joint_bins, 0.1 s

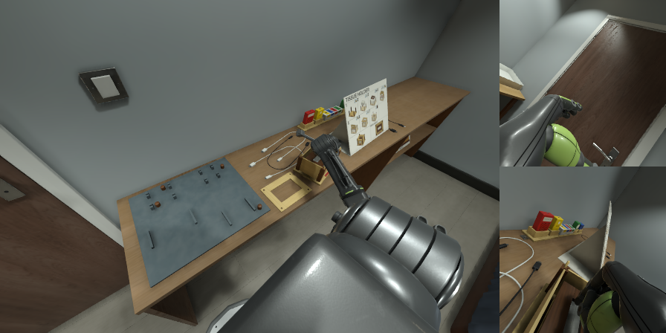R joints -5 42 30 87 -6 -68 63, 349 -726 87, 14 -31 -94, 12 -94 32, 0, tips 21 44 81, 18 47 124, 6 44 74, -10 40 66, -22 38 60. L joints -48 11 74 143 108 -25 32, 254 436 388, 90 -44 0, -42 -85 -33, 96, tips 15 12 123, 21 -106 124, 4 -106 125, -13 -107 122, -28 -104 102. Torso joints 421. Base. Head -40 45. Camera 81 -54 632, 54 -45 -71, -64 -77 0

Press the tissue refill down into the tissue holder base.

127 130 136 134 143 118 120 0 128 128 128 128 128 128 128 128 128 128 128 128 128 128 128 128 128 128 128 128 128 128 255 128 128 128 128 128 128 128 128 128 128 128 128 128 128 128 128 128 128 128 128 128
